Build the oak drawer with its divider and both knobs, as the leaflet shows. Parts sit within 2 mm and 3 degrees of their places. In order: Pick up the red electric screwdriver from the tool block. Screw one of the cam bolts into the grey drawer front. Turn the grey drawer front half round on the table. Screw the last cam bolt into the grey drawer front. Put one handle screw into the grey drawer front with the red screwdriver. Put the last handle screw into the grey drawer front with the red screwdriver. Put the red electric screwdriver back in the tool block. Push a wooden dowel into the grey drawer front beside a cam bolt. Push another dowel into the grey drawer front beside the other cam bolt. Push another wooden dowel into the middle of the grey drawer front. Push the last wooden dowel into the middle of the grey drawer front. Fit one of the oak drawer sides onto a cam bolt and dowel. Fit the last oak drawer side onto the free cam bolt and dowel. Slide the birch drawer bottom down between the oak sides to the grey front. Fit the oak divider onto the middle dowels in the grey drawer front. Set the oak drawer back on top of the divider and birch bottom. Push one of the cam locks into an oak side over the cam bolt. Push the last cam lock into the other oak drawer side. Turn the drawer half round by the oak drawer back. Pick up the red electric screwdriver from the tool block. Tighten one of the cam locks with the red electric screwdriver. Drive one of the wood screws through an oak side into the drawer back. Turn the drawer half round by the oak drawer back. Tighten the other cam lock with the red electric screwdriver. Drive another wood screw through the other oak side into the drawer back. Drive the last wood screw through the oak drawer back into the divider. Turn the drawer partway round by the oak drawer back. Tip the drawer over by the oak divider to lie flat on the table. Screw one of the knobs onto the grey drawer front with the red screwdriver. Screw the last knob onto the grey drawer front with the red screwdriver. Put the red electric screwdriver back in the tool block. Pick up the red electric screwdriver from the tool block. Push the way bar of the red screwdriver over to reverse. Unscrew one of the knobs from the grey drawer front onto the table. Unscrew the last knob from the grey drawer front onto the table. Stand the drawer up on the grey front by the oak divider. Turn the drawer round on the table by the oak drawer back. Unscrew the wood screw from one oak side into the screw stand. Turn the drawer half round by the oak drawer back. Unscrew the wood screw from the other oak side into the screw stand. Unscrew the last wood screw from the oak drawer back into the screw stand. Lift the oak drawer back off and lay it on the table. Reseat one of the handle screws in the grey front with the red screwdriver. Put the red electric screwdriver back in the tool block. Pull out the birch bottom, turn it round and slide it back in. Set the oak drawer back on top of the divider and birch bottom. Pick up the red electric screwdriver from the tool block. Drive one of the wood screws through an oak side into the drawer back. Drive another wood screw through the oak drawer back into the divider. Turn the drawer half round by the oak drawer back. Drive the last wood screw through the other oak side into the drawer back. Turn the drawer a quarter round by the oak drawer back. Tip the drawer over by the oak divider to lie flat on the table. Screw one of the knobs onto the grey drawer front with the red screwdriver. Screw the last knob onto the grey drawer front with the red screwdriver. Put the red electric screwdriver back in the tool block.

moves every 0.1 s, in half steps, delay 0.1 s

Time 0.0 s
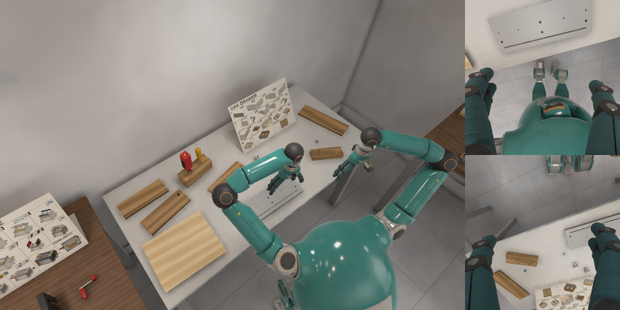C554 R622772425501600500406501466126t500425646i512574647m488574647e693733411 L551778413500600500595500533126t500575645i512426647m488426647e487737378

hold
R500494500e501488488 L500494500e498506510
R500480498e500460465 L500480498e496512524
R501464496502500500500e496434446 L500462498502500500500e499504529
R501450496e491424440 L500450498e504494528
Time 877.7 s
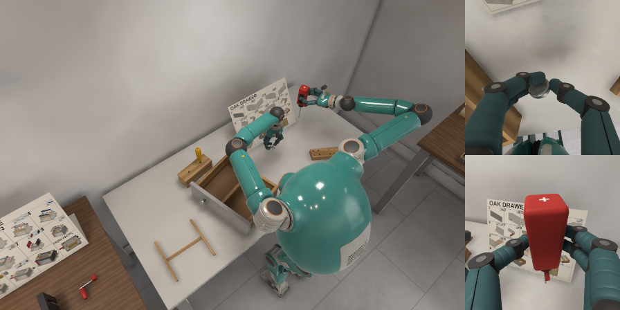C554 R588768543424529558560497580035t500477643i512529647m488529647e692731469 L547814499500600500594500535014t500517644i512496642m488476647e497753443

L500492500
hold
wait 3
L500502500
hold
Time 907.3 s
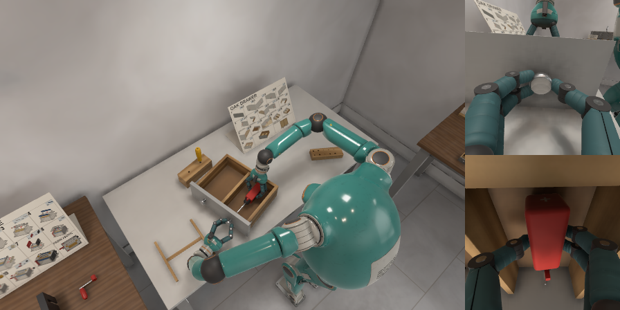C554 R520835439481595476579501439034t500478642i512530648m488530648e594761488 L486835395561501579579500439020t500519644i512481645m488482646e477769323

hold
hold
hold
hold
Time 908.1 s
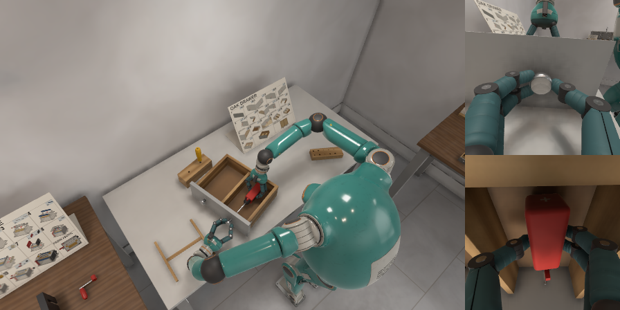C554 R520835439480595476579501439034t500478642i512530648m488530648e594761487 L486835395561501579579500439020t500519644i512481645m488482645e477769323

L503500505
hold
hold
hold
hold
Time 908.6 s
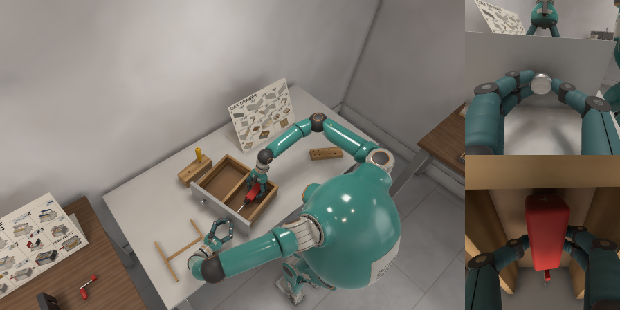C554 R520835439481595476579501439034t500478642i512530648m488530648e594761488 L486835395561501579579500439020t500519644i512482645m488482645e477769323

R497498495
R496498493
hold
R496496493
hold
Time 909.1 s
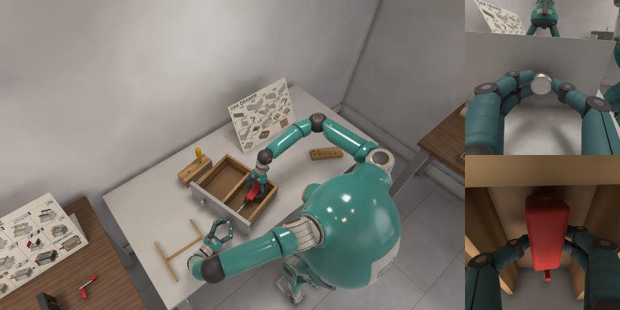C554 R520835439481595476579501439034t500478642i512530648m488530648e594761487 L486835395561501579579500439020t500519644i512482645m488482645e477769323

hold
R497498493
R496498493
hold
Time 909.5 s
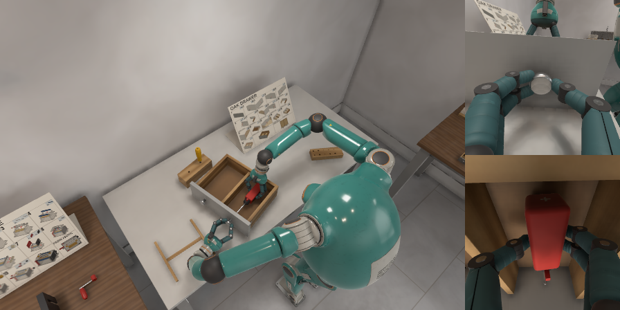C554 R519835439481595477579501439034t500478642i512530648m488530648e594761487 L486835395561501579579500439020t500519644i512482645m488482645e477769323

R496496493
hold
hold
hold
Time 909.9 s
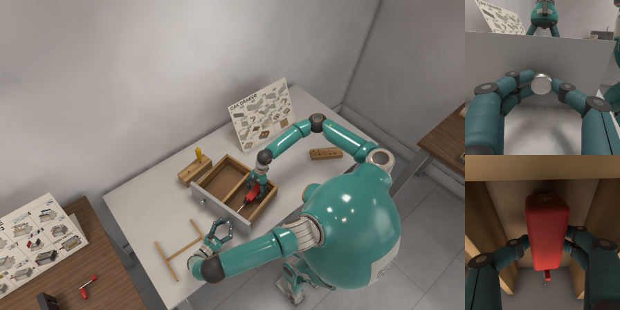C554 R519835438481595477579501439034t500478642i512530648m488530648e593761487 L486835395561501579580500439020t500519644i512482645m488482645e477769323

hold
R496496491
hold
R494496490
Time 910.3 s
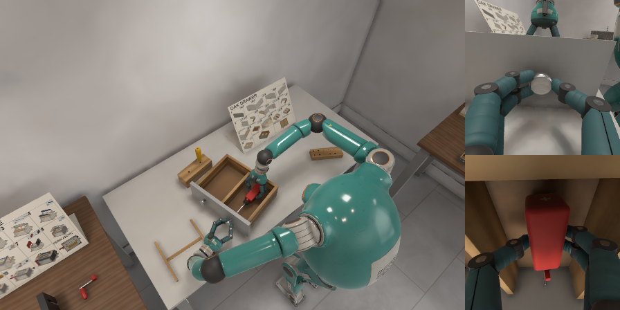C554 R519835438481595477579501439034t500478642i512530648m488530648e593761487 L486835395561501579580500439020t500519644i512482645m488482645e477769323

hold
hold
R496496491
hold
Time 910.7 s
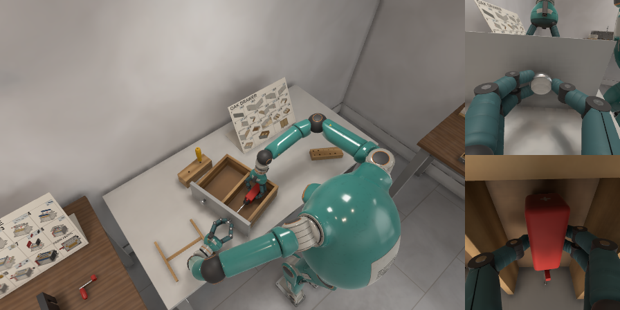C554 R519835438481595477579501439034t500478642i512530648m488530648e593761487 L486835395561501579580500439020t500519644i512482645m488482645e477769323

hold
R494496490
hold
hold
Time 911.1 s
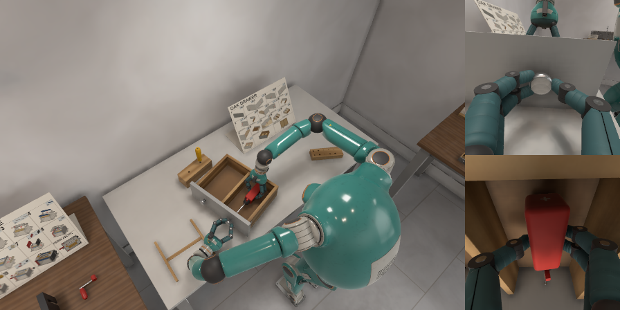C554 R519835438481595477579501439034t500478642i512530648m488530648e593761487 L486835395561501579579500439020t500519644i512482645m488482645e477769323

hold
hold
hold
hold
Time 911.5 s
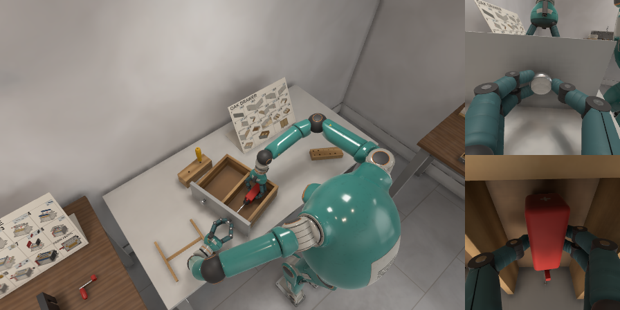C554 R519835439481595477579501439034t500478642i512530648m488530648e593761487 L486835395561501579579500439020t500519644i512482645m488482645e477769323

hold
hold
hold
hold
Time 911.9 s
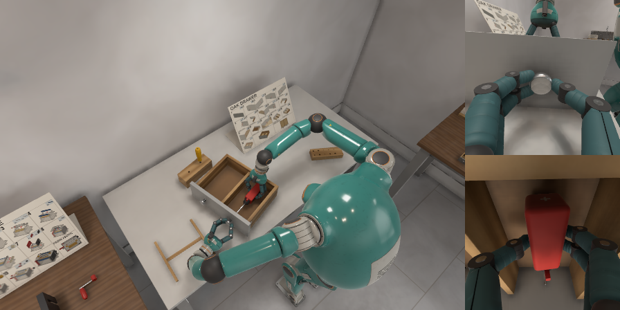C554 R519835438481595477579501439034t500478642i512530648m488530648e593761487 L486835395561501579579500439020t500519644i512482645m488482645e477769323

hold
hold
hold
hold
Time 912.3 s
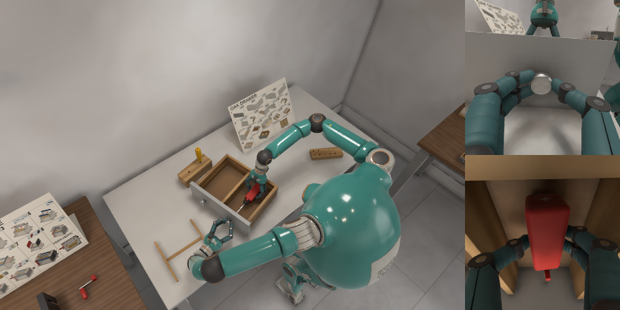C554 R519835438481595477579501439034t500478642i512530648m488530648e593761487 L486835395561501579579500439020t500519644i512482645m488482645e477769323

hold
hold
hold
hold
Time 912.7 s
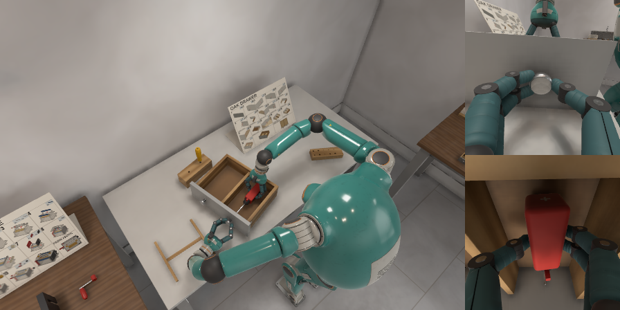C554 R519835438481595477579501439034t500478642i512530648m488530648e593761487 L486835395561501579579500439020t500519644i512482645m488482645e477769323

hold
hold
hold
hold
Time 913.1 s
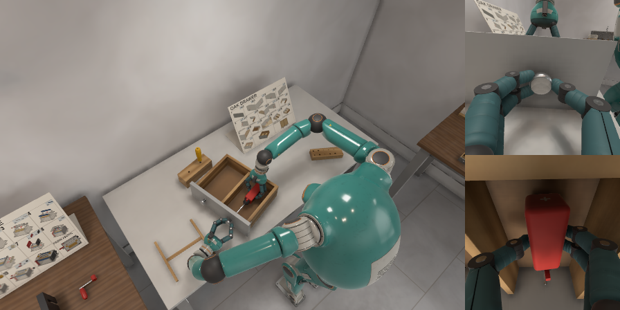C554 R519835438481595477579501439034t500478642i512530648m488530648e593761487 L486835395561501579579500439020t500519644i512482645m488482645e477769323

hold
R494496490
hold
hold
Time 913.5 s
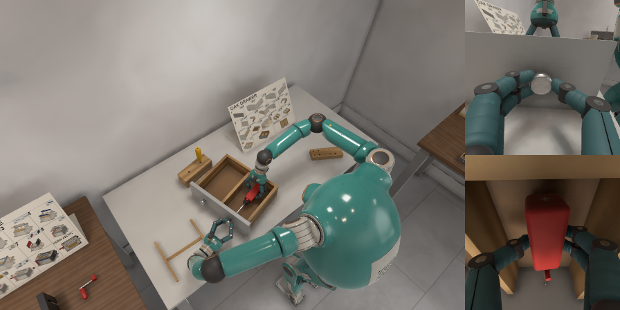C554 R519835438481595477579501439034t500478642i512530648m488530648e593761487 L486835395561501579579500439020t500519644i512482645m488482645e477769323

hold
hold
hold
R494496488
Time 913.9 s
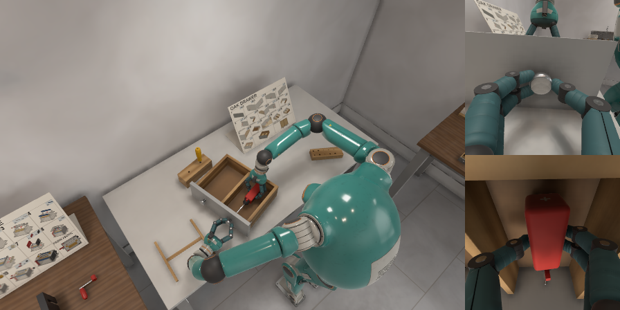C554 R519835438481595477579501439034t500478642i512530648m488530648e593761487 L486835395561501579579500439020t500519644i512482645m488482645e477769323

hold
hold
hold
hold
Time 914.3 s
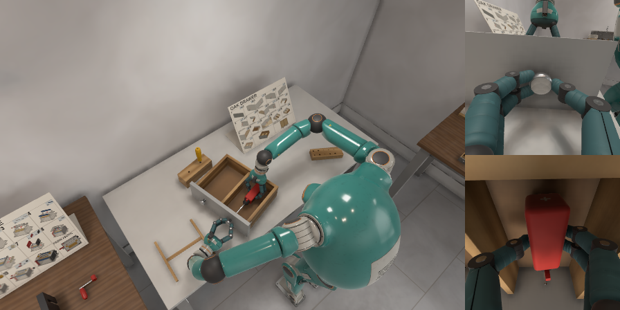C554 R519835438481595477579501439034t500478642i512530648m488530648e593761486 L486835395561501579579500439020t500519644i512482645m488482645e477769323

R493496488
R489496485
R490496483
hold
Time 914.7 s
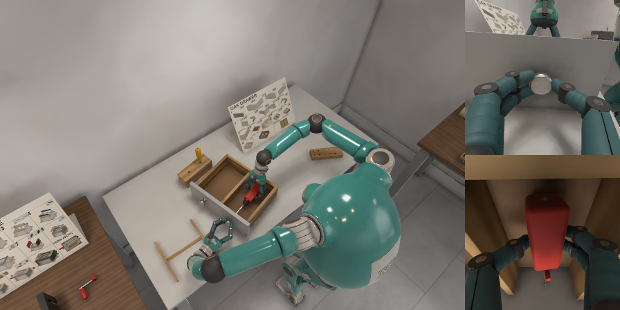C554 R518835438481595477579501439034t500478642i512530648m488530648e593761486 L486835395561502580580500439020t500519644i512481645m488482645e477769323

R491496486
R492496484
R492494484
R492494484
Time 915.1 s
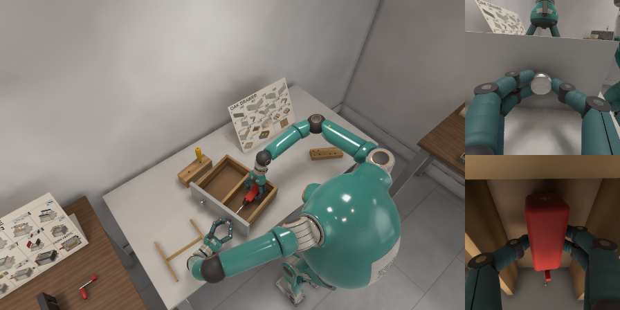C554 R518835437481595477579501439034t500478642i512530648m488530648e592761486 L486835395561502580580500439020t500519644i512481645m488482645e477769323

R490494483t500538479i500460482
hold
hold
R492494484
